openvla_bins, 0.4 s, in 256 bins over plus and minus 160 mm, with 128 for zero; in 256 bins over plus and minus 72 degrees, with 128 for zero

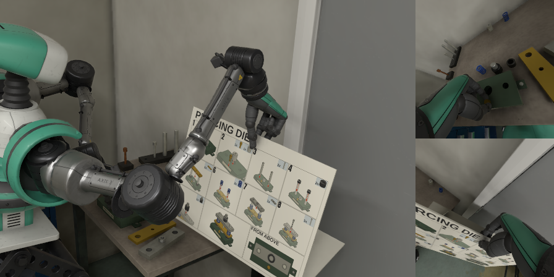R 111 10 1200, -18 94 30, 78 -5 63, 0, tips 15 39 124, 24 49 125, 7 52 124, -10 43 56, -22 42 51. L -294 201 1614, -10 93 36, -55 25 -80, 1, tips 15 -36 124, 16 -58 125, 7 -45 62, -10 -43 56, -22 -42 51. Base. Camera 907, 4 -91 -42

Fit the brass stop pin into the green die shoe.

128 128 128 128 128 128 0 128 128 128 128 128 128 128 128 128 128 128 128 128 128 128 128 133 130 128 128 128 1 128 128 128 128 128 128 128 128 128 128 128 128 128 128 128 128 128 128
